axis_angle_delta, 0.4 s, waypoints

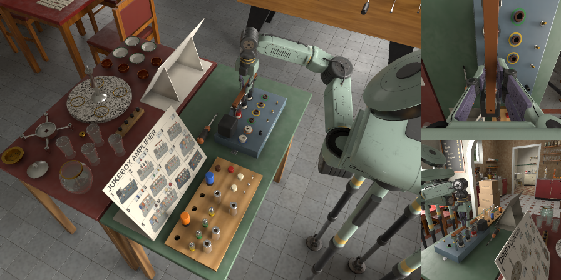R 683 -241 161, 0 0 -100, -100 0 0, 19. Base. Camera 303 780 1189, 29 -53 -79, -89 -46 -2

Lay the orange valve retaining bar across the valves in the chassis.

position: 0.0 0.1 -0.1; rotation: 0.31 -0.95 0.00 3.3; gripper: 0.8
base: -0.1 0.0 0.0
